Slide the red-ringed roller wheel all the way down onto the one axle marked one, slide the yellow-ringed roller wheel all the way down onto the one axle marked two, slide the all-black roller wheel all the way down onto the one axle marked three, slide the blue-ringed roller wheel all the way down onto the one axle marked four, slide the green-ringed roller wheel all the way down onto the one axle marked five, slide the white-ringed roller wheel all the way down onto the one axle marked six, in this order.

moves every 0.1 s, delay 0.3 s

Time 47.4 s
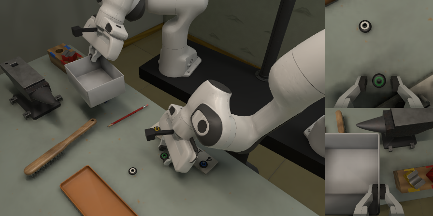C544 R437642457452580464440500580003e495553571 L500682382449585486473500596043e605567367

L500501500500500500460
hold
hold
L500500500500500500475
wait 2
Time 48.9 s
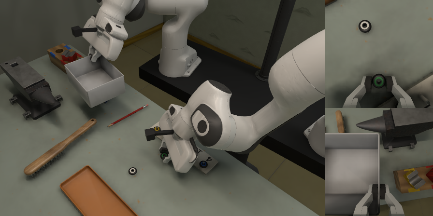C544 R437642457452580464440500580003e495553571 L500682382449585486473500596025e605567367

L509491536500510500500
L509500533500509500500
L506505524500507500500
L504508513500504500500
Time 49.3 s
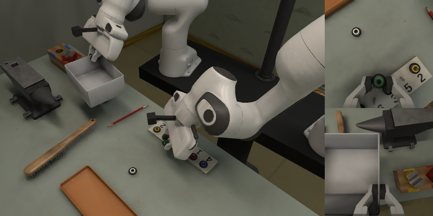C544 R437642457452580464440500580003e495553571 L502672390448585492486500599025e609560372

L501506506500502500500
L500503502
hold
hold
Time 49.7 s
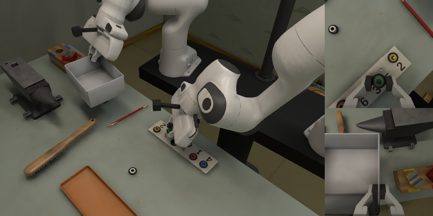C544 R437642457452580464440500580003e495553571 L505673401447585498496500600025e607560375

hold
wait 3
L494501501
L489502501
L490503500
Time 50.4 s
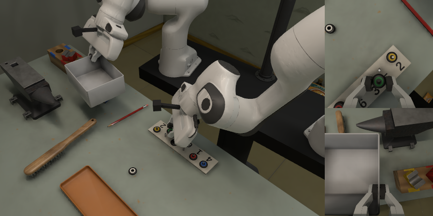C544 R437642457452580464440500580003e495553571 L505674401447585498497500600025e607560374

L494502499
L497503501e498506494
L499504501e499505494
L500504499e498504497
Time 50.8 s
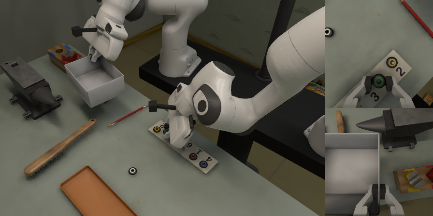C544 R437642457452580464440500580003e495553571 L501675401447585498497500600025e605562373

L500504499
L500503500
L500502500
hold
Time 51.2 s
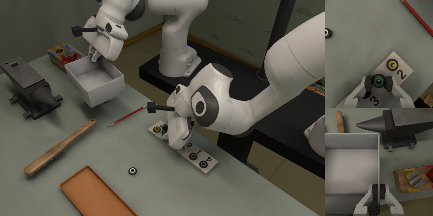C544 R437642457452580464440500580003e495553571 L500676401447585498497500600025e604564372

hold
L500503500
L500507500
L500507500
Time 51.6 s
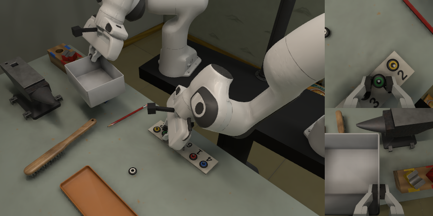C544 R437642457452580464440500580003e495553571 L500677401447585498497500600025e604565371

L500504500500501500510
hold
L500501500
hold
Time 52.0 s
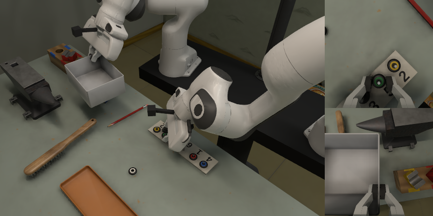C544 R437642457452580464440500580003e495553571 L500679401447585498497500600025e603566371

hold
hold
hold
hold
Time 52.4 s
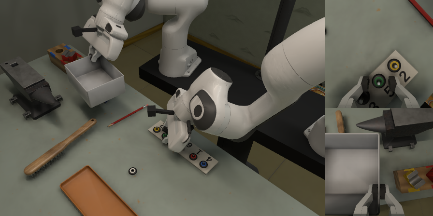C544 R437642457452580464440500580003e495553571 L500680401447585498498500600035e602567370

L499491498500498500500
L496483494500496500507
L490479485500495501500
L483482474500494501500
L477486463500493501500
L472492459500492501500
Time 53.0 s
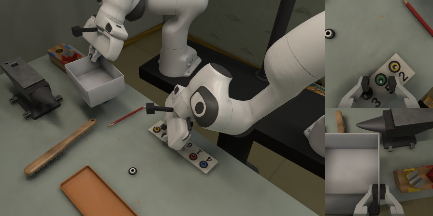C544 R437642457452580464440500580003e495553571 L499675400447585496494500600035e604564372

L470499455500491502500
L472505457500492503500e491522484
L478508466499493502500e491520487
L485509477499495502500
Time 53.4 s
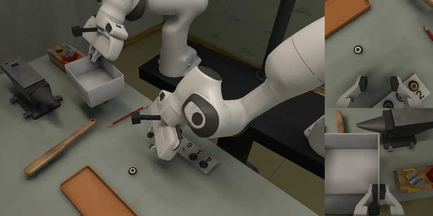C544 R437642457452580464440500580003e495553571 L488670383447584490483500598042e604565370

L492507490
Re502498498 L497506494500499501500
hold
hold
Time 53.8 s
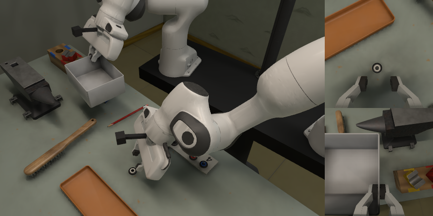C544 R437642457452580464440500580003e495553571 L480673370446583485474500597042e601573364

hold
hold
L494508499
L489514499
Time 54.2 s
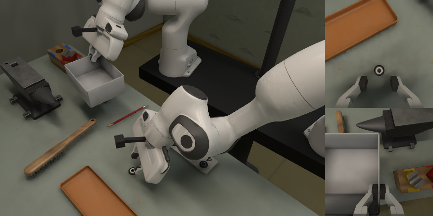C544 R437642457452580464440500580003e495553570 L479674369445582485473500596042e600575364

L491517499
L496513499
L499509499
L499504500
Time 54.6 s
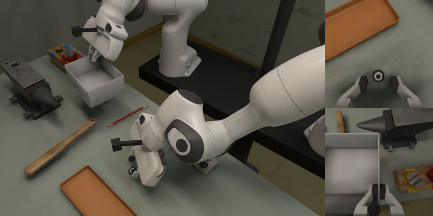C544 R437642456452580464440500580003e495553570 L476678369445583485473500596042e598578363

L500501500
hold
hold
L500500500500500500460
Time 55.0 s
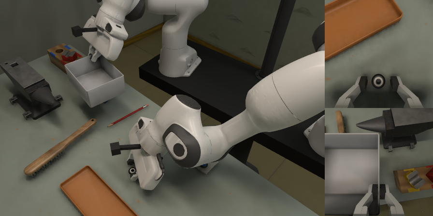C544 R437642457452580464440500580003e495553570 L476681369445582485473500596042e595581363

L500501500500500500460
L500501500500500500460
L500500500500500500462
hold
hold
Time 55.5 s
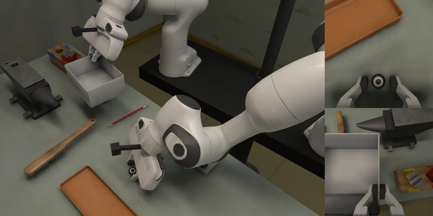C544 R437642457452580464440500580003e495553570 L476682369445582485473500596038e595581363

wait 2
L503493501500501500500
L507484503500502500500
L515480506500504500500
L524482511500505499500
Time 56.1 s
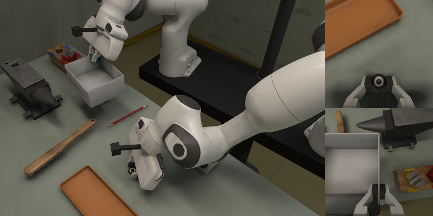C544 R437642457452580464440500580003e495553570 L476682369445582485473500596025e595581363

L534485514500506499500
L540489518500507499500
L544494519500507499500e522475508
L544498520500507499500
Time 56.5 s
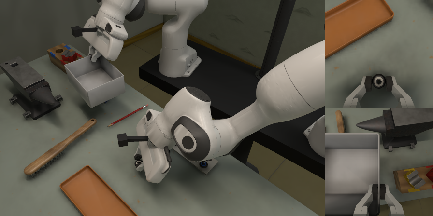C544 R437642457452580464440500580003e495553570 L482674371444582488478500598025e601573364

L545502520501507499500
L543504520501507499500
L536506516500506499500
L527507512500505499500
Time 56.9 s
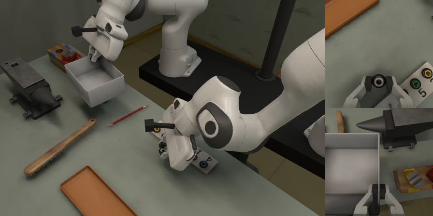C544 R437642457452580464440500580003e495553570 L501670379443582493488501599025e610562369

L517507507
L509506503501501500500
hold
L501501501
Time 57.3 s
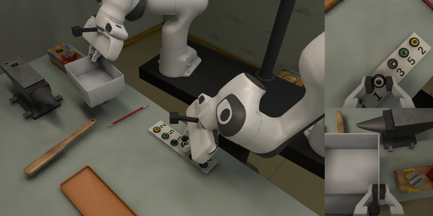C544 R437642457452580464440500580003e495553570 L515672386443582497496501600025e617557369

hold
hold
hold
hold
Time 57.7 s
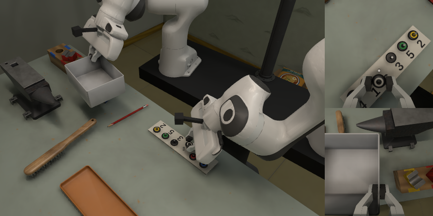C544 R437642457452580464440500580003e495553570 L519674387443582499498500600025e618558367

hold
L498502500500501495500
L496502500500501491500
L492499501499500491500e489491526
L494499499499499493500
L495500498500499493500
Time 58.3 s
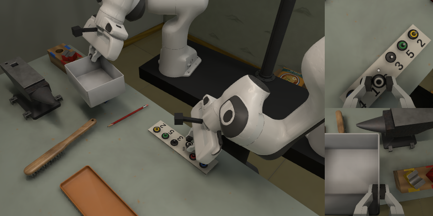C544 R437642456452580464440500580003e495553570 L519674388446584500499499600025e616557370

L495500499500499496500
L497503500500499498500
L497503499
L499504500
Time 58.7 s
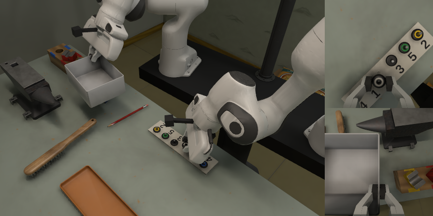C544 R437642457452580464440500580003e495553570 L516674387457590500499500600025e614555376

L500504500
L500505500
hold
hold
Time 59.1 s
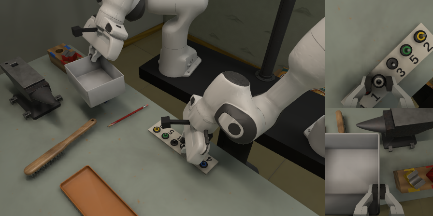C544 R437642457452580464440500580003e495553570 L515676387458591500498500600025e613556375

hold
L500504500
L500507500
L500506500
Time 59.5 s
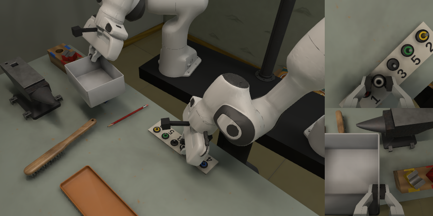C544 R437642457452580464440500580003e495553570 L515677387458591500498500600025e612557375

L500503500500500500510
L500502500
hold
L500501500
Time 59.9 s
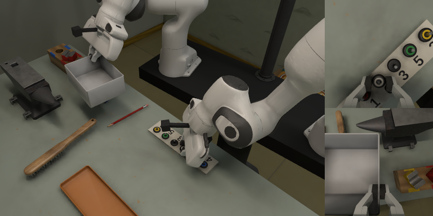C544 R437642457452580464440500580003e495553570 L515679387458591500498500600025e610558375

hold
L500500500
hold
hold
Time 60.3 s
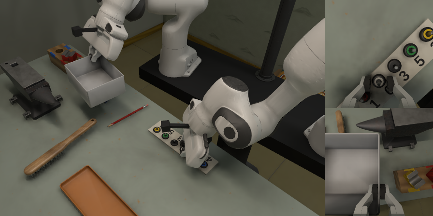C544 R437642457452580464440500580003e495553570 L515680387458591499498500600035e610558374

R506500492 L501491499500499501500
R512500483 L502481498500498502500
R518500475e490490479 L506473496499498502500
R521500470e490488473 L510469494499497502500
R523501468e491488470 L514467491500497503500
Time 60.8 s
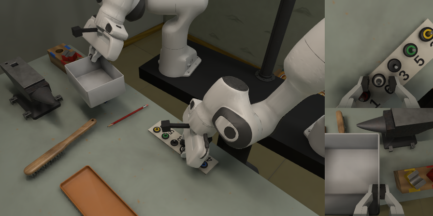C544 R437642456452580464440500580003e494552570 L515680387458591499498500600035e611557375

R522501469e493489469 L517468489500497503500
R520501472e496490471 L517472489500497503500
R516501478 L515480491500497502500
R512501483 L512486492500498502500
